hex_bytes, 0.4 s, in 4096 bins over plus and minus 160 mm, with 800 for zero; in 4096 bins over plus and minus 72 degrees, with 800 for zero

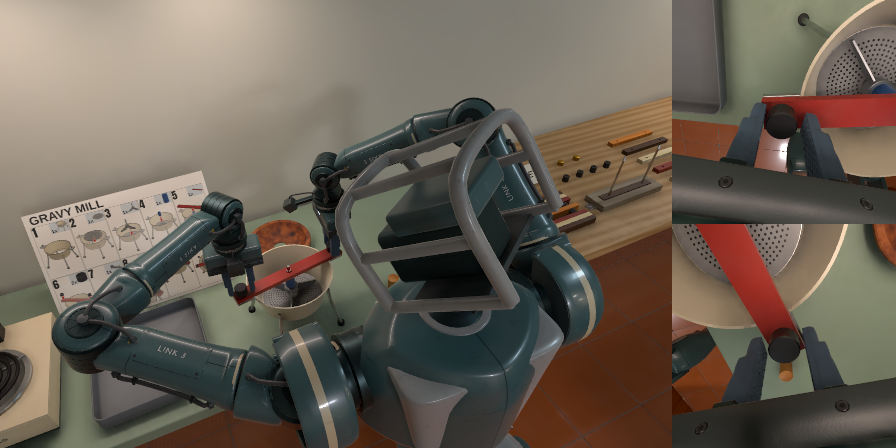R -39 743 790, 0 100 0, -35 0 94, 35. L -232 741 666, 0 100 -1, 95 0 30, 34. Base. Camera 925, -3 65 76, 100 4 0

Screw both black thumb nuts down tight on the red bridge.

7F67F77F77FD804320AF17FF7EF7FD7F87FC2A6B07800800800
